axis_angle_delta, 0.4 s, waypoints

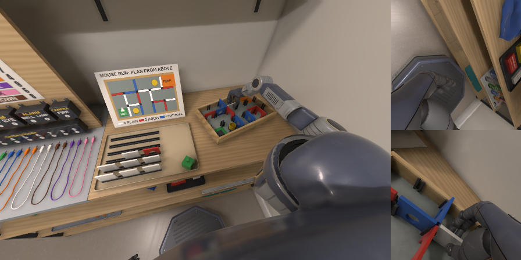R 559 -494 927, 1 -1 -100, 100 9 1, 14, tips 15 31 125, 24 61 125, 6 60 125, -10 41 64, -22 39 58. L 99 250 686, 6 -99 -14, -40 -15 90, 96, tips 15 12 123, 21 -106 124, 4 -106 125, -13 -107 122, -28 -104 102. Base. Head -25 52. Camera 100 -33 1465, 55 -26 -79, -42 -91 0

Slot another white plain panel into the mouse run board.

right position: 0.0 0.0 0.5; gripper: 1.6; thumb: 0.0 -0.1 0.0; index: 0.0 0.2 0.0; middle: 0.0 0.2 0.0; ring: 0.0 0.0 0.2; little: 0.0 0.0 0.2
left position: 0.0 0.0 0.0; rotation: -1.00 -0.08 -0.03 0.1
base: 0.0 0.0 0.0
